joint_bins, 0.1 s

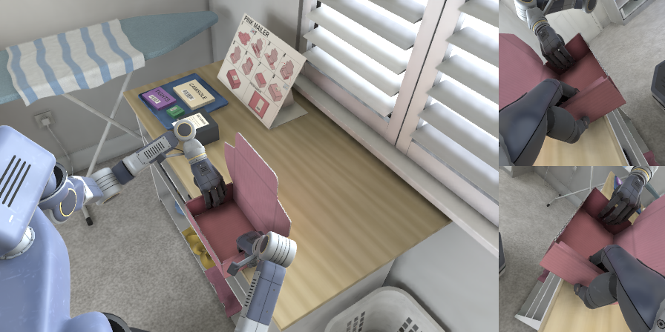R joints 24 50 -54 85 70 -88 -46, 475 -30 785, 0 -1 -100, 3 100 -1, 3, tips 15 39 122, 19 57 123, 4 58 123, -13 60 122, -28 61 109. L joints 49 49 -50 76 87 -101 -75, 478 214 789, 1 -19 -98, 0 98 -19, 3, tips 16 -41 121, 25 -58 124, 4 -60 123, -12 -61 121, -27 -63 109. Torso joints 444. Base. Camera 181 -528 1773, 36 59 -72, 85 -52 -1

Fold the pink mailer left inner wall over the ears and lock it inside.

128 128 128 128 128 128 128 0 128 128 128 128 128 128 128 128 128 128 128 128 128 128 128 127 126 132 120 135 126 122 0 128 128 128 128 128 128 128 128 128 128 128 128 128 128 128 128 128 128 128
